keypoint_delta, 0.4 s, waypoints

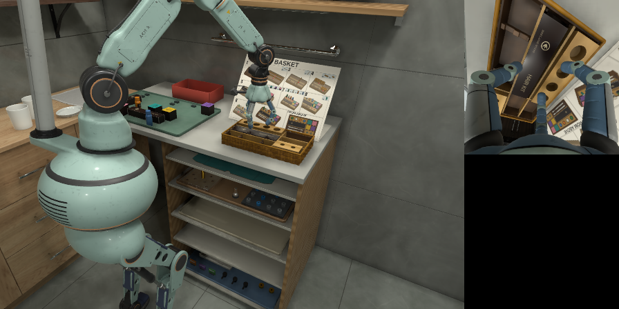R 105 479 1105, 0 100 0, 53 0 85, 71, tips 0 -44 147, 38 22 147, -37 21 146. Base. Camera 1390, 1 50 87, 100 -2 0

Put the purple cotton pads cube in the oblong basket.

R434489583472501533525501466t500500500i500500500m500500500 B500500500
